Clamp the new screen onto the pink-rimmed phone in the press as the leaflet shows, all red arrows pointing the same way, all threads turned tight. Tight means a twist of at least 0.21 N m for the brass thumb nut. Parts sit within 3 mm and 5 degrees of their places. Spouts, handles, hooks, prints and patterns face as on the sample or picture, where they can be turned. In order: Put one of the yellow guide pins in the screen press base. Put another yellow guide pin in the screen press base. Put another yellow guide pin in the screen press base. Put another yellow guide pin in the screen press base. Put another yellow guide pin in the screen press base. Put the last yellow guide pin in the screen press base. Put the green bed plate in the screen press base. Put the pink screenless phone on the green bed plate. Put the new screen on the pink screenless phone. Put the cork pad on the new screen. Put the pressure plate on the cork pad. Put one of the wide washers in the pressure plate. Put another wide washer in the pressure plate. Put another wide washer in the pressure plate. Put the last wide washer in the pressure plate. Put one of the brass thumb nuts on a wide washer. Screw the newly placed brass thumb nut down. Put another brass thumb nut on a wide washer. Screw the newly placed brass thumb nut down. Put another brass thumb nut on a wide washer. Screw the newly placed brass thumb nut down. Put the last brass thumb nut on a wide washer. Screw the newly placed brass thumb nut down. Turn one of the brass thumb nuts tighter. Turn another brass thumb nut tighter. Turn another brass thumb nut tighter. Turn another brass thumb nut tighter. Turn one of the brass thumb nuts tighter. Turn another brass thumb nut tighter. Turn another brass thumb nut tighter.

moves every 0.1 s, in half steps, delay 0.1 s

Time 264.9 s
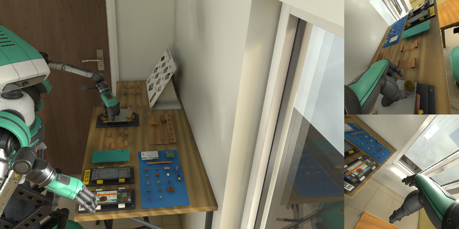C529 R433683430500600499599500513096t515488623i521606624m504606625r487607622l472604602e360701416 L425714621500600500432500573027t513485625i515428625m507457574r490460566l479461560e330650655

L494498460t505492499
L473498469t505494500
L458500488t504498500
L458500510t501501501
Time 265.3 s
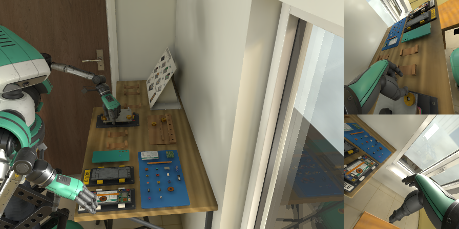C529 R434683430500600499599501513096t515488623i521606624m504606625r487607622l472604602e360701416 L426714614500600500432500573018t515475624i515428625m507457574r490460566l479461560e331651655

L469500529t499504501
L484502537t498507501
L506502538t496509501
L527502533t494509501
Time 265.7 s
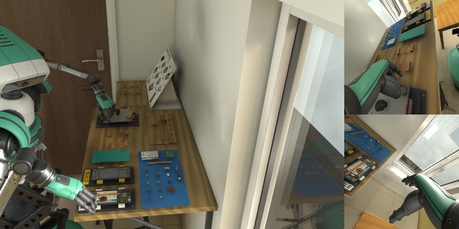C529 R433683429500600499599500513096t515488623i521606624m504606625r487607622l472604602e360701416 L419714617500600500432500573016t520473624i515428625m507457574r490460566l479461560e324646653

L541500518t490507500
L548500496t489500499
L537500474t492494499
L520498461t497491499
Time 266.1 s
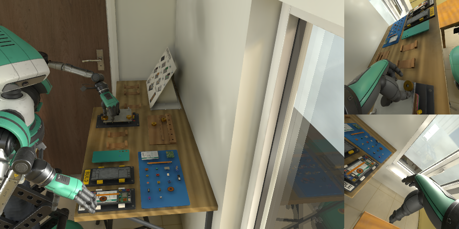C529 R433683430500600499599500513096t515488623i521606624m504606625r487607622l472604602e360701416 L425714621500600500431500573031t513489625i515428625m507457574r490460566l479461560e329650655

L494498460t500492500
L473500471t504493500
L460500490t505496500
L458502508t507500500
